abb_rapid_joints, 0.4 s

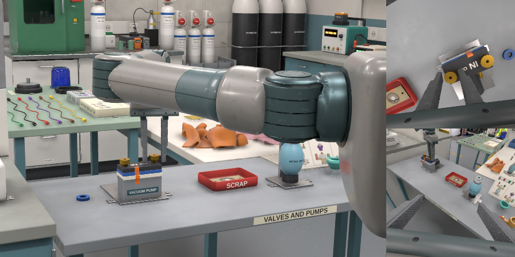R joints 46 28 -19 137 -111 91 15, 536 -60 275, 44 74 -51, 85 -53 -3, 128. L joints 92 55 -94 71 -88 89 -156, 679 512 112, 0 0 -100, -15 99 0, 38. Torso joints 655. Base. Camera -1016 413 568, 98 0 -22, 0 -100 2
T_ROB_R: MoveAbsJ [46.1,27.5,-18.8,137.2,-110.9,90.9,15.3], vmax, fine, tool0;
T_ROB_R: g_MoveTo 128.0;
T_ROB_L: MoveAbsJ [92.4,55.1,-93.6,70.9,-88.1,88.7,-155.6], vmax, fine, tool0;
T_ROB_L: g_MoveTo 38.2;
Set_torso [655.0];
Set_base [0.0,0.0,0.0];

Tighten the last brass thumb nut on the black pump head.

T_ROB_R: MoveAbsJ [46.1,27.5,-18.8,137.2,-110.9,90.9,15.4], vmax, fine, tool0;
T_ROB_L: MoveAbsJ [92.5,55.1,-93.6,71.0,-88.1,88.9,-126.7], vmax, fine, tool0;
Set_base [0.1,0.1,0.0];
